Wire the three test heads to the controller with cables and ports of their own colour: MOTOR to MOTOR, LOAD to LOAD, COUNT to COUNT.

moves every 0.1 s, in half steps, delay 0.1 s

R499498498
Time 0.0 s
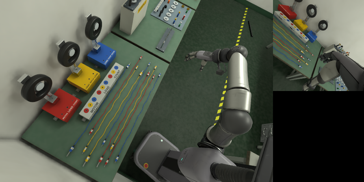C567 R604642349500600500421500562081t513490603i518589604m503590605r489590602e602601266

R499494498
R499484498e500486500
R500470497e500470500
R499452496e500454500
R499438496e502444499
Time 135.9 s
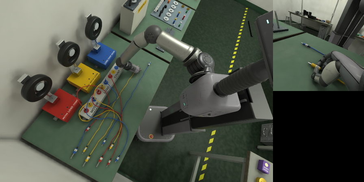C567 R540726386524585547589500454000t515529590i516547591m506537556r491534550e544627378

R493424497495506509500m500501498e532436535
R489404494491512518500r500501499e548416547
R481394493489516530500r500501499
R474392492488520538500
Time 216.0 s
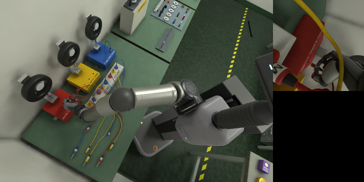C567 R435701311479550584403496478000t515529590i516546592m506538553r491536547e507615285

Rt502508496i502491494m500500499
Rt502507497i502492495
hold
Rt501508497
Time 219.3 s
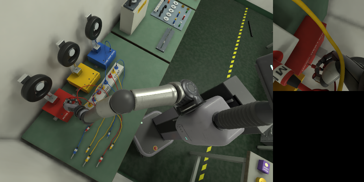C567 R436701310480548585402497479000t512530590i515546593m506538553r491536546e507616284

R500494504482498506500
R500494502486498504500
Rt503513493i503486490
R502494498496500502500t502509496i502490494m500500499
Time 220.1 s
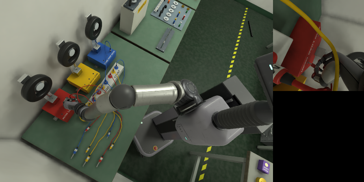C567 R436701311477556579403491478000t514529591i516546592m506538552r491536546e507612287

hold
R500496500508500500500
R500496500514502502500
R498496498522502502500
R500496496526502502500
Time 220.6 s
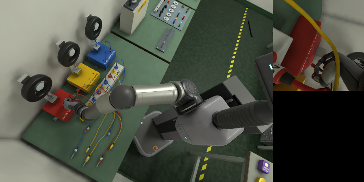C567 R436700311477554581403492478000t514529590i516546592m506538552r491536546e507613287

R500496498526502502500
R500500498520502502500
R500504500
R502508500
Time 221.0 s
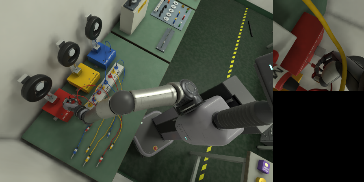C567 R435700311478543587403493478000t514529590i516546592m506538552r491536546e507617283

hold
hold
Rt502511495i502489493m500500501
Rt502510495i502490494
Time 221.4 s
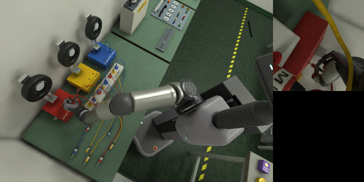C567 R435701311478541588403493479000t514529590i516546592m506538552r491536546e507619282

Rt502509496
Rt502510495
Rt502509496
hold
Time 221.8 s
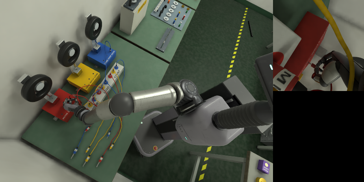C567 R435701311478541588403493479000t514529590i515546592m506538553r491536546e507619282

Rt502511495r500500501
R502506498t503514492i503487491
R504514496t503515492i503486491
R506522496t503516491i503485489
R506528496t504519489i504482487
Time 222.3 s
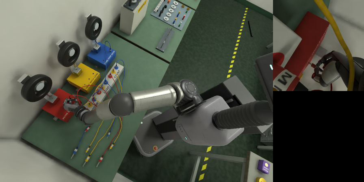C567 R435701311478541588403493479000t513529590i516546592m506538553r491536547e507620282

R506532498t505521487i505480484
R506532500t505523484i505478481
R506530500t507525482i506476478
Rt508526480i507474475
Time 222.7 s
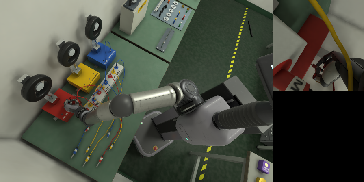C567 R436704310477541589403492479000t511530590i515546593m506538553r491536547e507622282

R504516500
R502502500i507474475
R502496498
hold
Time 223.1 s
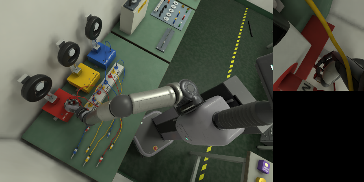C567 R436705310478541588403493479000t510531590i515547593m506538553r491536547e507623282

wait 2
Rt507521485i506477481
R502496500t503509495i502490494
Rt500499500i500501500
Rt500498500i500502500
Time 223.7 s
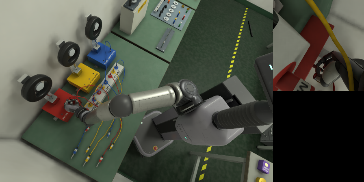C567 R435705310478541588403493479000t511531590i515547593m506538553r491536547e507623282

Rt500497500i500503500
Rt500496500i500504500
Rt501491500i499509498m500499504r500499503
Rt503495500i499506498m500498506r500498505
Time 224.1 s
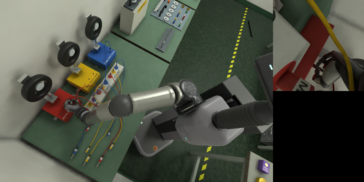C567 R435705311478541588403493479005t511527590i515551593m506538553r491536547e507622282

Rt503498500m500499506r500498506
Rm500500505
Rt501501500m500501504r500499503
hold
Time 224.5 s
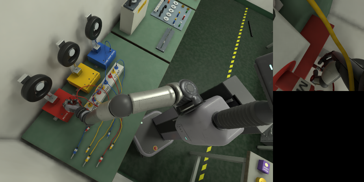C567 R436705311478541588403493479010t514523590i514556591m506536560r491534554e507622282

R502494498i500499500
R504486490r500500501
R506474480
R508468474
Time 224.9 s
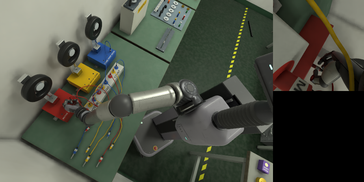C567 R436704310478541588403493479010t514524590i514555591m506537562r491533555e507622282

R508468474
R508476482
hold
hold
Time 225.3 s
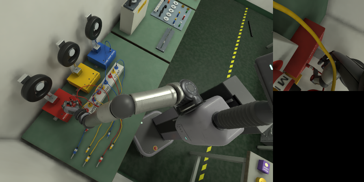C567 R437700306478541588403493479010t514524590i514555591m506537562r491533556e508618280

R502496498
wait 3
R504474494t500497500i499503500
R506446488
R510408478498500502500i500502500
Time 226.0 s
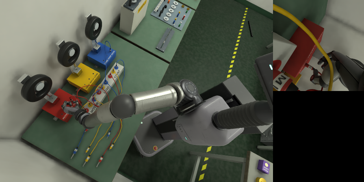C567 R437699306478541588403493479011t514523590i514556592m506537562r491533556e508617280

R520386466494502502500
R543394450480504506500
R565418435466506508500
R581448425456506509500
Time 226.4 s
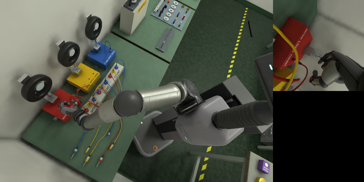C567 R439685302478544587403492479014t514521590i514558592m506537562r491533556e512603280

R589468421452508509500e540424514
R591480421450508511500
R589488421448510511500
R585496421448510509500
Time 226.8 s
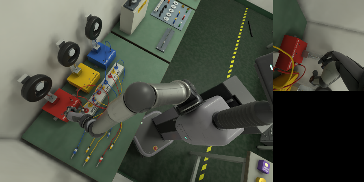C567 R451679290478562575403482486014t514521590i514558592m506537562r491533556e519590281

R581502421448510507500
R575510421448512505500
R569516421446512505500
R563522423446512503500
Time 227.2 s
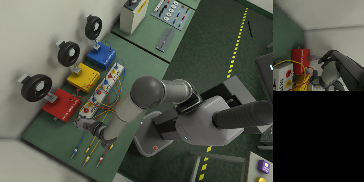C567 R464679277478580556403475497014t514521590i514558592m506537562r491533556e522585283

R559528423448512503500
R555534425448514501500
R551538425448514501500
R547544425446514499500
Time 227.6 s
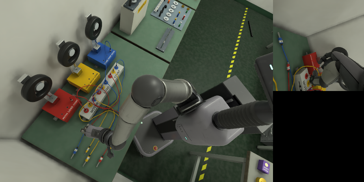C567 R473684264479592533404474511014t514521590i514558592m506537562r491533556e522585283

R545548425446514499500
R543550424446514497500
R541552424448514497500
R539554426448514497500
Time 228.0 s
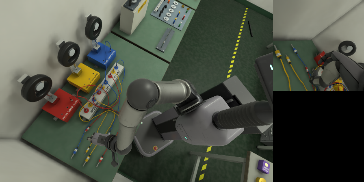C567 R480691252480598507405479525014t514521590i514558592m506537562r491533556e519590282

R537558430448514499500
R533568436446514499500
R527578444446514499500
R516586458450512501500
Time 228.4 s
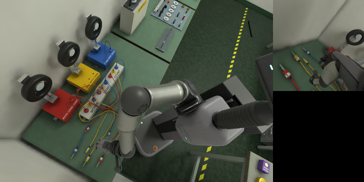C567 R485700240481596482408488536014t514521590i514558592m506537562r491533556e515598280

R508588472456510501500
R502574484466508504500
R502554492476506502500
R502532496
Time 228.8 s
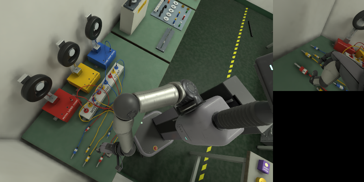C567 R487713234478589460410498544014t514521590i514558592m506537562r491533556e510612279

hold
hold
hold
hold
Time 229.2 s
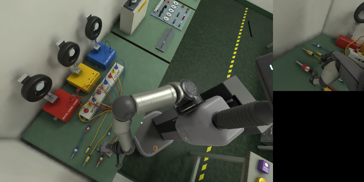C567 R487717233477587455411500545014t514521590i514558592m506537562r491533556e509617279

R496514488500502500500
R490528476
R488536470
R488538470500502500500
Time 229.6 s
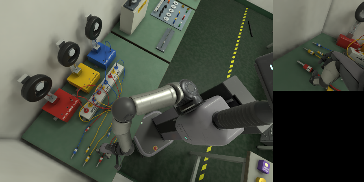C567 R486720232477587455411500546014t514521590i514558592m506537562r491533556e509618278

R492534478
R496528486
R498518492
hold
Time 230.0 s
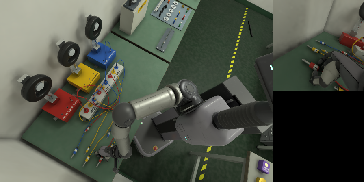C567 R484725228477587456411500546014t514521590i514558592m506537562r491533556e509624274

hold
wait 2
Rt500505500i500495500
R502500498
Ri500495500
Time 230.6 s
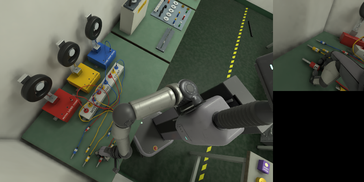C567 R484726228477586455411500546013t514522590i514557591m506537562r491533556e510625274

Ri500495500
hold
Rt500502500i500495500
Rt500501500i500498499
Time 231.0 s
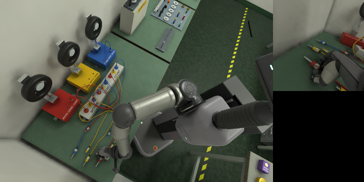C567 R484726228477587456411500546006t514525590i515551592m506537562r491533556e510625274

Rt501505498i501494497m500500498r500501498
Rt501509496i502491495m500500497r500500497
Rt500506498i501494497
Rt500503499i500496499m500500497r500500498
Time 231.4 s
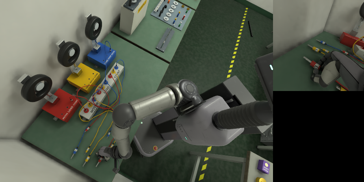C567 R484726228477587456411500546004t515526590i515549591m506537560r491534554e510625274

Rr500500498
R502496500m500500497r500500498
R500478500i501496498r500500498
R500454502504500500500
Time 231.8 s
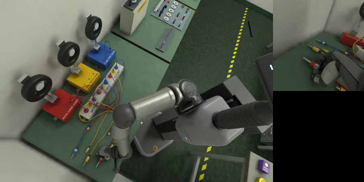C567 R484726228477587456411500546005t515526590i515549592m506537557r491534551e510625274

R496424506512496500500m500500498r500501498
R492400512522492498500e508410522
R482384524532488498500
R476376536540486498500
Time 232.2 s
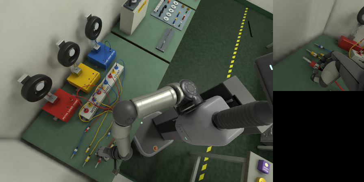C567 R484717229478589459411498545005t515526590i516549592m506537555r491535549e510616275

R467382554546482503500
R463392568548480505500
R457406580546478509500r500501499
R455414587546478509500
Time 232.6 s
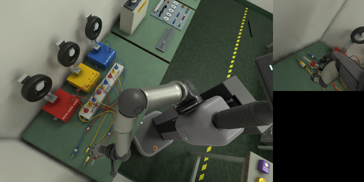C567 R479699236480596478407489535005t515526590i516549592m506537554r491535549e514599281

R451424591546476509500t501505498
R449430591548478509500t501506498i501494497m500501499
R447438587548480507500t501507498
R447446583550482505500t501508497i501493496r500501499
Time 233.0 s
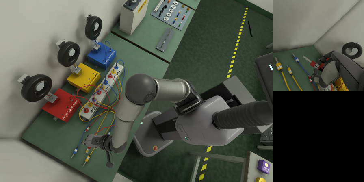C567 R471687251477597499405478520005t515526590i516549592m506537554r491536548e519588287

R443454579552484501500i502492496m500500499
R441460575552486499500t501509496
R439466573552488497500
R439472569552490495500e502500490
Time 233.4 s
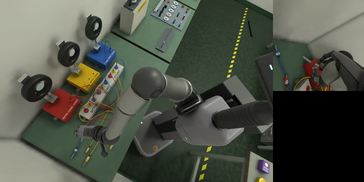C567 R462679264475594523404473504004t515527590i517549592m506538553r491537547e523583289

R439478565552494493500
R439484561552496493500
R439488559552496491500
R439490559552496491500
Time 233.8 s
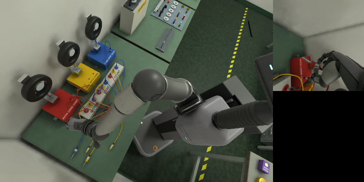C567 R453675276477586546403477493004t515527590i518549592m506538553r491537547e523583287

R439490557552496491500
R439492559552498491500t501507497
R439492559554496491500t502508497i499491495
R441494559552496491500
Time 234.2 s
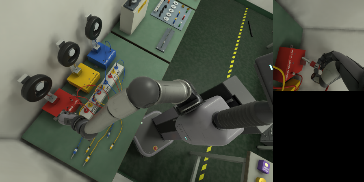C567 R443674286480571568402485486004t515527590i518549592m506538553r491537547e519589283

R443494559548494493500
R449496557542494494500t501507497i501493496
R461498550532494496500t500504498i501496498
R474498538522496498500t500503499
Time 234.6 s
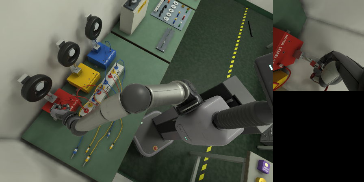C567 R434673295481552583402494481004t516527590i515549592m506538553r491537547e515596281

R486498522m500500501r500499501
hold
hold
hold
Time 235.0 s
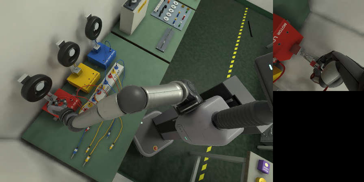C567 R430673300480544588402497479005t516526590i515549592m506538553r491536548e513599281

hold
R502516500502500496500
R502536498504498494500
R502556498506498490500
R502566498506498490500
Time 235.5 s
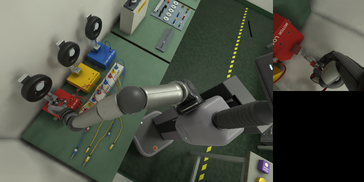C567 R430675301480543588402499479005t516526590i515549592m506538554r491536548e513601281

R502568500506500488500
R504568500506500490500
R504560500504500492500
R504552498
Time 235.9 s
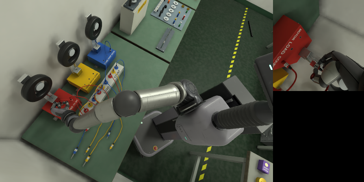C567 R430685301482542589403505478005t516526590i515549592m506538554r491536548e510609280

R502540498
R502532500
R502520500
hold
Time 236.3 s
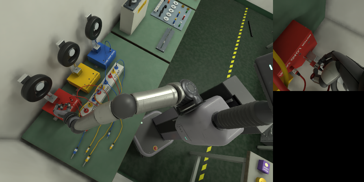C567 R430693301483541590403508478005t516526590i515549592m506538554r491536548e509615280

hold
hold
hold
hold
hold
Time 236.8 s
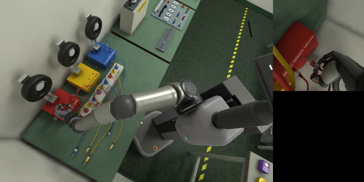C567 R430694301483541590403508478005t516526590i515549592m506538554r491536548e508617280

hold
R504496498
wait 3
R502500500
R502504500
R504508502
R504510500
R504510500
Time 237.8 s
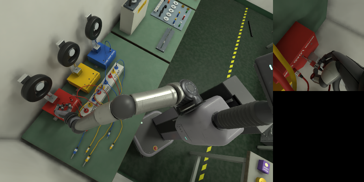C567 R430695301483541590403508478005t516526590i515549592m506538554r491536548e508617279

R502510498
hold
hold
hold
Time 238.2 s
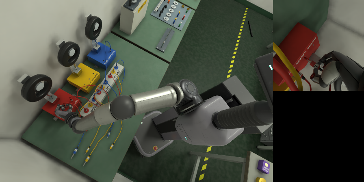C567 R430697301483541590403507478005t516526590i515549592m506538554r491536548e508619279

hold
R504506502494500500500t499505498
R504514502490500498500t500509496i502492496m500499501
R506520502490502498500t500512494i502489494
R506524502m500500499
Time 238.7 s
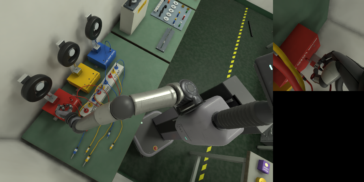C567 R430698301483543589403507478004t515526590i516549592m506538554r491536548e508619280

R506526500t501513494i501487492r500500499
R506530500t502515492i502484490
R508530500t502517491i503482488
R508534500t503519489i503481486
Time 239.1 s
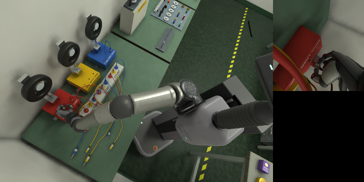C567 R430701301484545588402507479003t515528589i517549592m506538553r491536547e507621280

R508538500t504521488i505479485r500501500
R508538500t504521487i505478483
R508528498500498498500
R508524498
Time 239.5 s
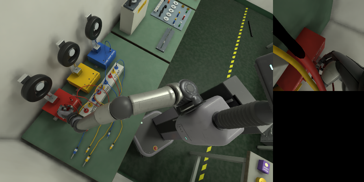C567 R430704301484545588402506479002t513529589i515549591m506538553r491536547e507624280

R506512498
R504500498
R502498498
hold
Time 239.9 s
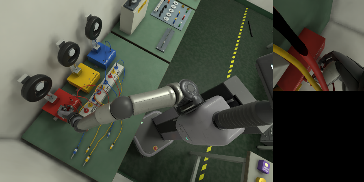C567 R430704301483546587403506478002t513529589i515549591m506538553r491537547e507624280

R504500498
hold
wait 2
R504500498t501511494i502487493
R504498498t499500500i500499500
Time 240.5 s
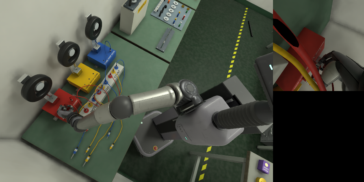C567 R430704301483546587403507478002t514529589i515549591m506538553r491537547e507623281

R504496500t500499500i499501500
R504492498t500498500i498502499
R504482490t500497500i499502499
R506470480t499493500i499506499m500499502r500499502
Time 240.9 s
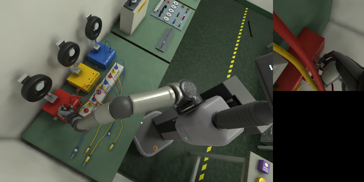C567 R430703301484546587403507478006t514527589i515552592m506538553r491537547e507623281

R508466474i499507500m500500505r500499504
R508468474t500497501i500504500m500499506r500499504
R506478482i500501500m500500505r500499505
Rm500500504r500499504
